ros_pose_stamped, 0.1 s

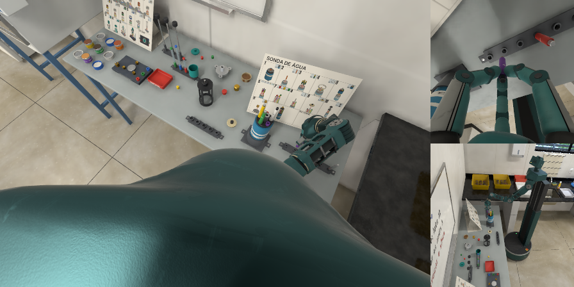R 508 -277 943, 1 0 -100, -96 -29 -1, 7, tips 0 -11 151, 11 6 151, -10 6 152. Base. Head 15 67. Camera 87 14 1688, 38 10 -92, 25 -97 0
pose: {position: {x: 0.5076, y: -0.2769, z: 0.9428}, orientation: {x: -0.802, y: 0.597, z: -0.003, w: 0.001}}
gripper: {position: 0.0071}
thumb: {thumb_x: 0.0000, thumb_y: -0.0112, thumb_z: 0.1515}
index: {index_x: 0.0107, index_y: 0.0062, index_z: 0.1513}
middle: {middle_x: -0.0103, middle_y: 0.0060, middle_z: 0.1516}
base: {forward: 0.0000, left: 0.0000, turn_left: 0.000}
head: {pan: 0.254, tilt: 1.163}

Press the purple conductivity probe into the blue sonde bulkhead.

pose: {position: {x: 0.5074, y: -0.2482, z: 0.9818}, orientation: {x: -0.797, y: 0.604, z: -0.003, w: 0.001}}
gripper: {position: 0.0184}
thumb: {thumb_x: 0.0000, thumb_y: 0.0122, thumb_z: 0.1367}
index: {index_x: -0.0171, index_y: -0.0101, index_z: 0.1287}
middle: {middle_x: 0.0176, middle_y: -0.0100, middle_z: 0.1287}
